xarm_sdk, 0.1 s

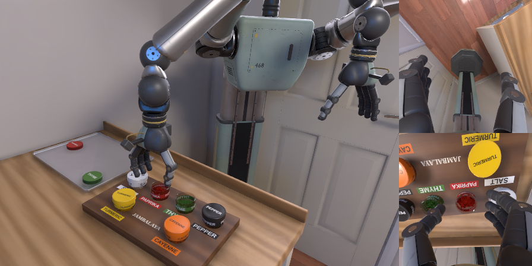R 442 -473 105, 0 -1 -100, -77 -64 1, 73, tips 0 -47 145, 23 45 146, 0 44 146, -23 44 146. L 482 57 275, 0 0 -100, 0 -100 0, 126, tips 0 76 145, 23 -74 147, 0 -74 147, -23 -74 147. Base. Camera 1079 -522 502, -89 23 -39, 23 97 5
right.set_servo_cartesian([442.5, -473.2, 105.1, 179.7, -0.4, -50.0])
right.set_gripper_position(493)
right.move_thumb(0.0, -46.7, 144.7)
right.move_index(23.0, 44.6, 146.4)
right.move_middle(0.0, 44.1, 146.2)
right.move_ring(-23.0, 44.3, 146.2)
left.set_servo_cartesian([481.8, 57.0, 274.7, -179.9, 0.1, 0.0])
left.set_gripper_position(850)
left.move_thumb(0.0, 75.8, 144.9)
left.move_index(23.0, -74.1, 146.5)
left.move_middle(0.0, -74.1, 146.5)
left.move_ring(-23.0, -74.1, 146.5)
base.move(0.0, 0.0, 0.0)

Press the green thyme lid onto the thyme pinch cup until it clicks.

right.set_servo_cartesian([406.6, -511.7, 103.1, 179.6, -0.3, -59.0])
right.set_gripper_position(494)
right.move_thumb(0.0, -46.9, 144.7)
right.move_index(23.0, 45.6, 146.2)
right.move_middle(0.0, 44.9, 146.2)
right.move_ring(-23.0, 44.6, 146.0)
left.set_servo_cartesian([481.7, 57.0, 274.7, -179.9, 0.1, 0.0])
base.move(0.0, 0.1, 0.0)
